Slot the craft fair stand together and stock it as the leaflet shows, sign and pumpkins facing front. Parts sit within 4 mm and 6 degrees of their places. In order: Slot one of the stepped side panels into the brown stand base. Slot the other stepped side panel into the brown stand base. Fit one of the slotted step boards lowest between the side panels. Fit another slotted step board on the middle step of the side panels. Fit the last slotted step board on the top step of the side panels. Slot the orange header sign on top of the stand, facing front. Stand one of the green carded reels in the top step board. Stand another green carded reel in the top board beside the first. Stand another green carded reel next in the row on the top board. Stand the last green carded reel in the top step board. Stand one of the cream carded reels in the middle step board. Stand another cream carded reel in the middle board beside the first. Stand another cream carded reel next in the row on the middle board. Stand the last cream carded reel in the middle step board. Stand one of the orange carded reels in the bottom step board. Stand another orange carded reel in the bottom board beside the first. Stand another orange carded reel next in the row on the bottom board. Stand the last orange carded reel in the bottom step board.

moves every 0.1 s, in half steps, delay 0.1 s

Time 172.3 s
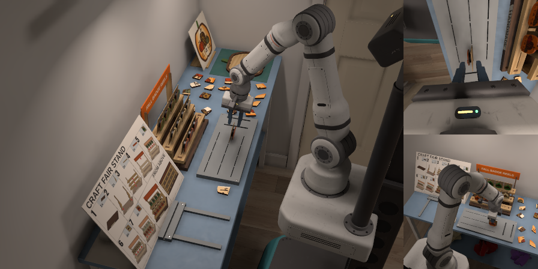C541 R529786594492600504404492528026e578659549

R500500500
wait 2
R499514501
R499526501
R499534501
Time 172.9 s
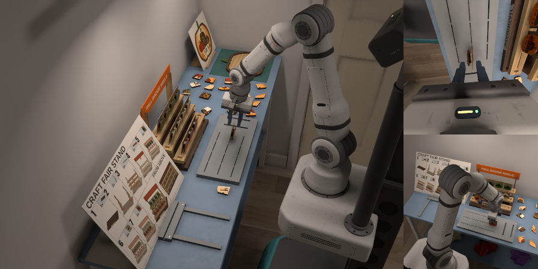C541 R529789594492600503404492528026e576660551

R497528500
R497518500
hold
hold
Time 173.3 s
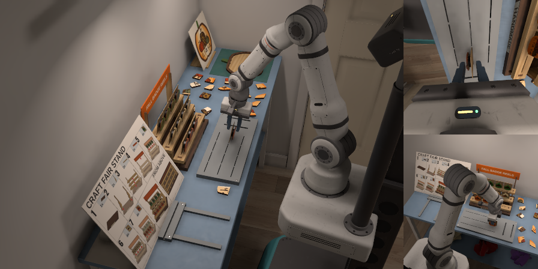C541 R528793594492600504404492528026e573662553

R501500499500498500474
hold
hold
hold
hold
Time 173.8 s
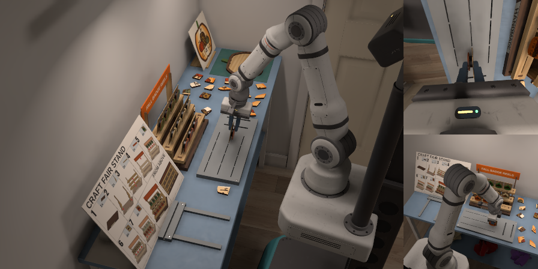C541 R528793594492600503404492527012e573662553

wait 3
R501492501
R501484501
R500480500
R500478500
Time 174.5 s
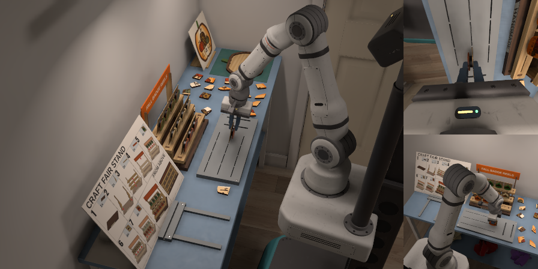C541 R529791594492600503404492527012e575661552

R493472504
R482464510
R455464522
R429466537
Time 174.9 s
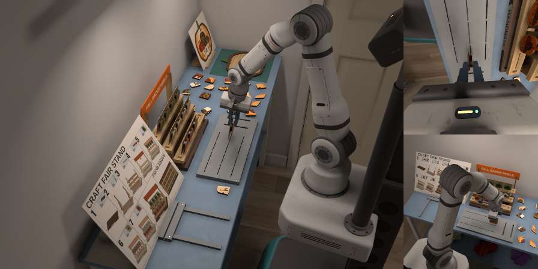C541 R526785596492600503404492527012e576660550

R408474547
R402480550500502500500
R407486546
R417490542
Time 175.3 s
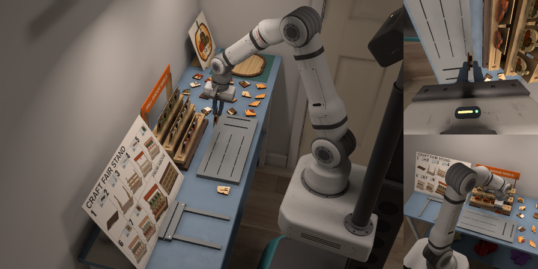C541 R510780604493600503404492527012e568664555

R436496533
R456502523
R477508513
R490510507
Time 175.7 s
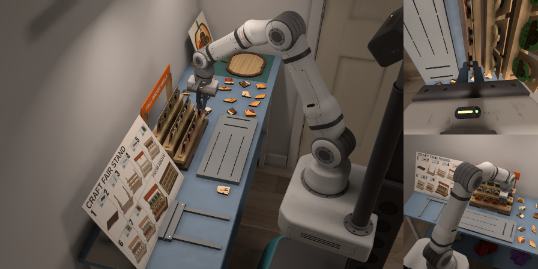C541 R496780611493600503404492528012e559671561

hold
hold
hold
hold
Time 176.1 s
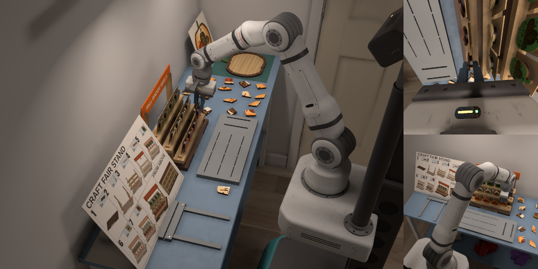C541 R495781612493600504404492528012e558671561

hold
R501504499
R501506499
R500508500
R500506500500498500500
R500504500
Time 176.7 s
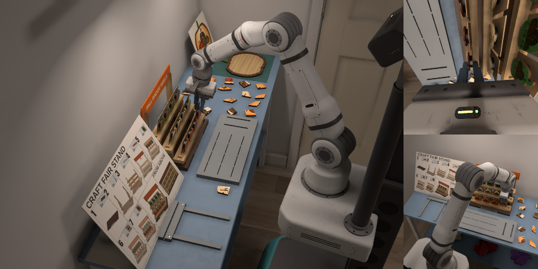C541 R495782612493600504404492528012e558671561

R500502500
R501504501
R501504501
R501506499
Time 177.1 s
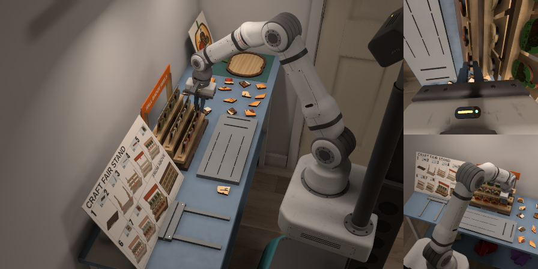C541 R495783612493600504404492527012e558672562

R500506497
R500508500
R500508500
R500506500
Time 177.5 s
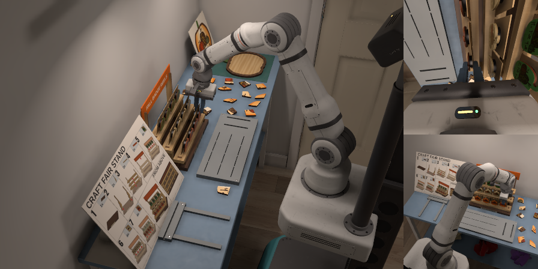C541 R495784612492600504404492527012e557672562

R500504500
hold
hold
hold
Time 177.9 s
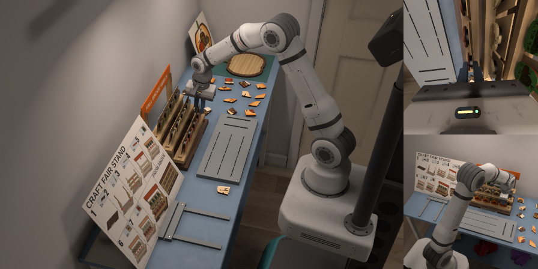C541 R495785612493600503404492527012e557673563

R500502500500500500514
hold
hold
hold
hold
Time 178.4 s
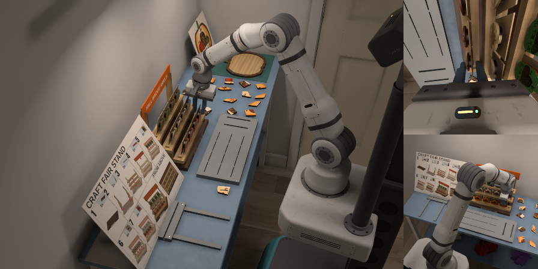C541 R495785612493600503404492527026e557673563

R501498499
R501496499
R501486499
R503470500
R511442498
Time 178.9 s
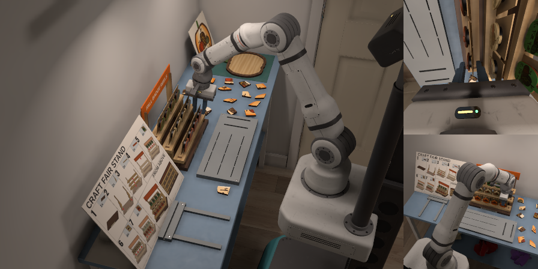C541 R495784612493600503404492527026e558672562

R526422493
R547416487
R566424481
R583436476
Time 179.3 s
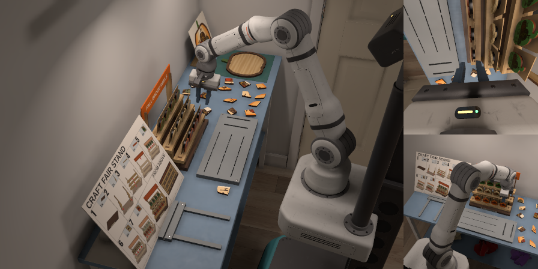C541 R500771610492600504404492527026e565666557

R592446474
R596456473
R599462473
R596468473
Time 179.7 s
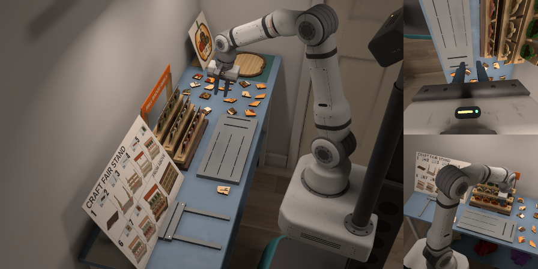C541 R521758604492600504404491527026e585656543

R588472475
R566480481
R543488488
R520496495
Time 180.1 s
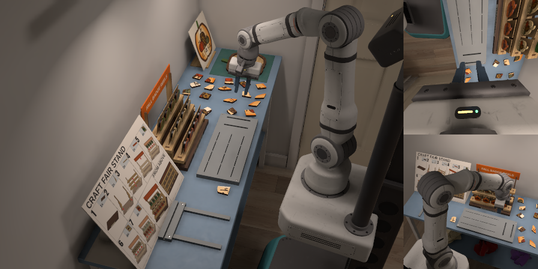C541 R537753599492600504404491527026e595654534

R507498499
hold
hold
hold
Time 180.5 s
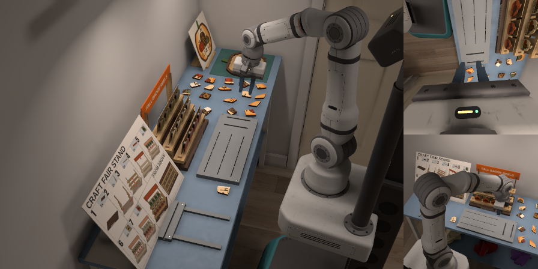C541 R539753599492600504404492527026e596654533

hold
hold
hold
hold
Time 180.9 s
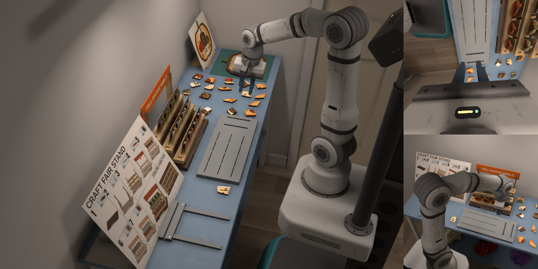C541 R539753599493600503404492527026e596654533

hold
hold
hold
hold
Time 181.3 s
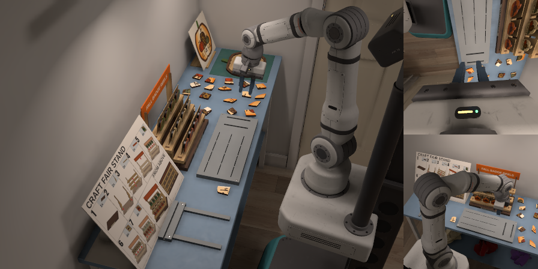C541 R539753599493600503404492527026e596654533

done
